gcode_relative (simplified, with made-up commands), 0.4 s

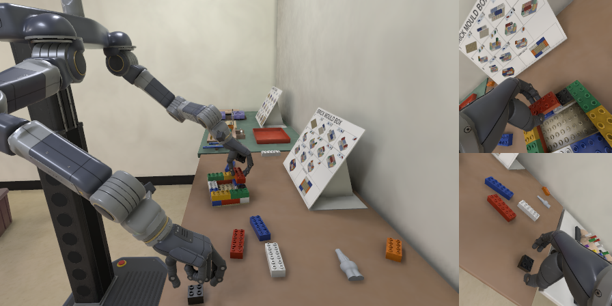R 461 -531 50, 0 0 -100, 99 14 0, 59, tips 15 10 124, 24 83 126, 7 84 125, -10 40 66, -21 39 59. L 559 -37 75, -8 5 -100, -98 -18 7, 27, tips 15 -25 124, 24 -67 125, 6 -67 125, -10 -43 56, -22 -42 51. Base. Camera 553 -962 465, -3 95 -32, 100 2 -3

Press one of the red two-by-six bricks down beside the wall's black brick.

T1 G91 G1 X0.0 Y0.0 Z0.0 A0.0 B0.0 C0.0 S59.2
T2 G91 G1 X0.2 Y1.7 Z0.2 A0.0 B0.0 C0.0 S11.2
T2 M100 (thumb) -0.2 1.9 0.1
